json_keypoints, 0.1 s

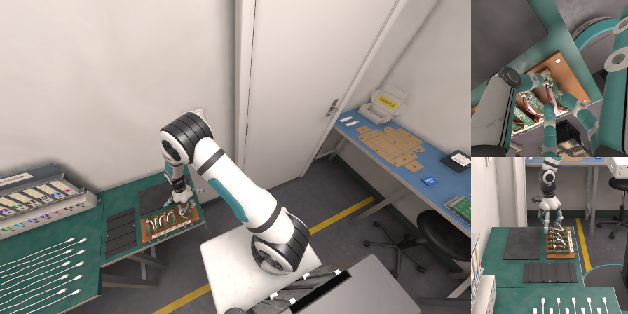R 469 253 849, -11 2 -99, -99 -4 11, 36, tips 0 -27 147, 111 -36 131, 15 21 147, -15 21 146, -110 -36 132. Base. Camera 12 158 1731, 58 -26 -77, -40 -92 0
{"arm": {"points": [482.3, 250.3, 968.3, 496.8, 254.4, 846.0, 441.4, 252.1, 852.1], "thumb": [0.0, -26.5, 146.7], "index": [110.6, -35.7, 131.3], "middle": [14.9, 20.9, 146.7], "ring": [-14.7, 20.7, 146.4], "little": [-109.9, -36.0, 131.9]}, "base": [0.0, 0.0, 0.000]}

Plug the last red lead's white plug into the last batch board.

{"arm": {"points": [459.4, 252.1, 968.0, 493.6, 253.7, 848.5, 428.9, 252.2, 847.5], "thumb": [0.0, -30.9, 146.7], "index": [114.2, -36.6, 127.7], "middle": [17.6, 24.2, 146.9], "ring": [-17.6, 24.5, 146.6], "little": [-112.7, -37.1, 128.7]}}
